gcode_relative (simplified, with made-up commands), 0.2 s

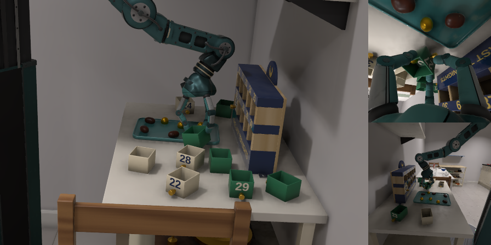R 442 258 66, 23 -16 -96, 87 47 13, 47, tips 0 -39 152, 16 9 147, -33 19 152. Base. Camera 1025 -971 583, -43 83 -35, 87 48 7

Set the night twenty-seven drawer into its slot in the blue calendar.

G91 G1 X-4.1 Y8.4 Z-0.1 A-4.2 B-0.5 C14.5 S31.9
M100 (thumb) 0.0 1.0 -0.2
M100 (middle) -0.6 -1.0 0.8
